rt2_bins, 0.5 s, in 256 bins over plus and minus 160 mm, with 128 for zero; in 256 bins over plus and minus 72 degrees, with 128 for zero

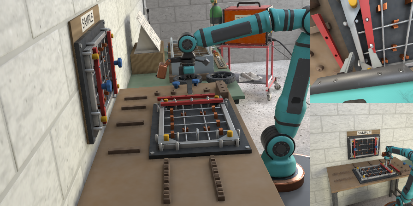R 470 30 95, 0 1 -100, -9 100 1, 42. Camera 380 1728 663, 14 -93 -34, -99 -12 -8

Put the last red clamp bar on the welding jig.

0 143 63 116 128 128 128 159
